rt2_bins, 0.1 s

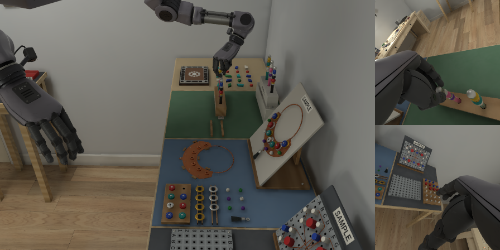R 430 -399 373, 0 0 -100, 100 0 0, 96, tips 15 -12 123, 26 105 124, 5 106 125, -16 106 122, -40 102 103. L 401 487 158, 0 0 -100, 42 91 0, 10, tips 15 -34 124, 22 -59 125, 5 -59 125, -12 -42 56, -28 -39 51. Base. Camera 942 -742 777, -42 72 -55, 87 49 -1

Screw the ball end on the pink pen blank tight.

0 128 128 128 128 128 128 0 128 128 128 128 128 128 128 128 128 128 128 128 128 128 128 127 128 128 128 128 147 209 128 131 128 129 124 128 128 125 128 128 129 130 128 128 130 128 128 128
